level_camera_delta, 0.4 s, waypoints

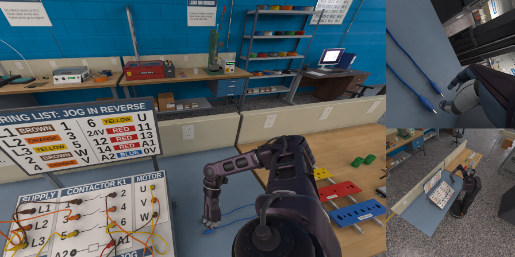R 55 619 247, -35 93 -10, 28 0 -96, 15, tips 12 20 104, 13 58 105, 5 37 62, -9 33 56, -18 33 50. Base. Head -43 35. Camera 670, 0 58 82, 100 0 0

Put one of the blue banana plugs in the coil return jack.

R502507500500498500499t500500500i500500500m500500501r500500500l500500500 E501500
